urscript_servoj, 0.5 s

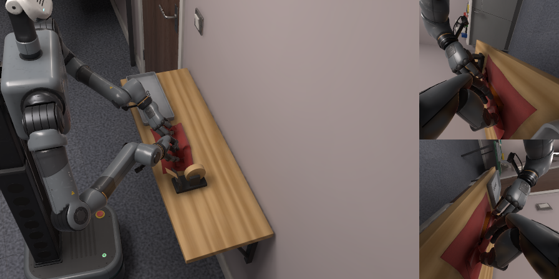R joints 3 46 -45 120 25 -31 -44, 493 -82 902, 66 2 -75, 4 100 7, 30, tips 17 23 124, 26 70 124, 6 70 125, -13 40 67. L joints 2 38 -46 119 16 -39 -42, 486 56 901, 66 4 -75, -7 100 -1, 31, tips 16 -23 124, 26 -70 125, 6 -70 125, -13 -40 66. Torso joints 762. Base. Camera 254 -1188 2254, 22 63 -74, 97 -24 7
servoj([0.0532, 0.7988, -0.7862, 2.0914, 0.4440, -0.5330, -0.7651]) # right
rq_move(175) # right
set_thumb([0.017, 0.023, 0.124]) # right
set_index([0.026, 0.070, 0.124]) # right
set_middle([0.006, 0.070, 0.125]) # right
set_ring([-0.013, 0.040, 0.067]) # right
servoj([0.0342, 0.6594, -0.8023, 2.0848, 0.2798, -0.6725, -0.7355]) # left
rq_move(174) # left
set_thumb([0.016, -0.023, 0.124]) # left
set_index([0.026, -0.070, 0.125]) # left
set_middle([0.006, -0.070, 0.125]) # left
set_ring([-0.013, -0.040, 0.066]) # left
set_torso([0.762])
set_base([0.000, 0.000, 0.0000])

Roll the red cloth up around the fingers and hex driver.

servoj([0.2110, 0.9296, -0.8096, 2.1555, 0.7950, -0.7173, -0.7076]) # right
rq_move(173) # right
set_ring([-0.013, 0.040, 0.066]) # right
servoj([0.1470, 0.7436, -0.7777, 2.1537, 0.6010, -0.8797, -0.6660]) # left
set_thumb([0.017, -0.023, 0.124]) # left
set_base([0.000, 0.000, 0.0001])
